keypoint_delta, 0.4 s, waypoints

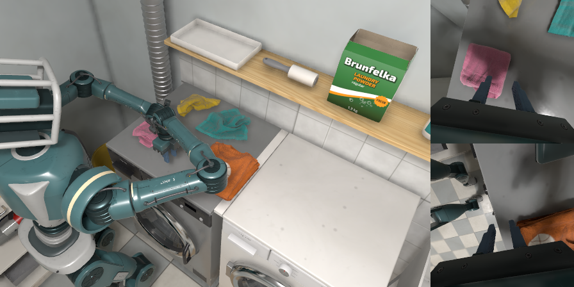R -162 998 820, 0 100 0, 60 0 80, 30. L -229 1072 1024, -7 91 42, 80 30 -52, 44. Base. Camera 1998, 1 75 66, 100 -1 0

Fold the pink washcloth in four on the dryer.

R500500500 L396485478604453510605492522 B500500500
